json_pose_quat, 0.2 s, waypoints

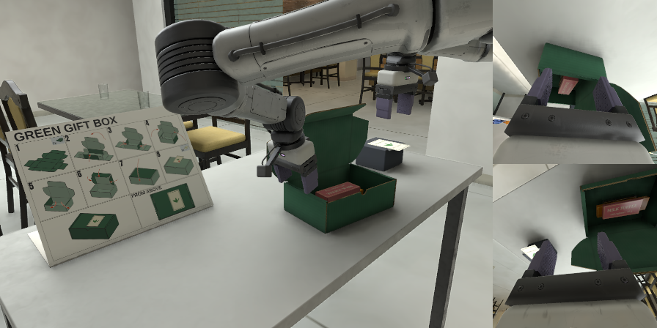R 468 -74 245, 2 0 -100, -9 100 0, 70. L 459 229 124, 11 -29 -95, 97 22 4, 70. Base. Camera -226 707 458, 84 -43 -33, -46 -89 -3
{"right": {"position": [0.468, -0.074, 0.245], "rotation": [0.009, -0.045, 0.999, 0.002], "gripper": 0.070}, "left": {"position": [0.459, 0.229, 0.124], "rotation": [0.135, 0.620, 0.769, -0.080], "gripper": 0.070}, "base": [0.000, 0.000, 0.000]}

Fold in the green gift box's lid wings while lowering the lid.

{"right": {"position": [0.514, -0.149, 0.216], "rotation": [0.117, -0.051, 0.992, 0.019]}, "left": {"position": [0.482, 0.308, 0.143], "rotation": [0.256, 0.453, 0.851, -0.072]}, "base": [0.000, 0.000, -0.001]}
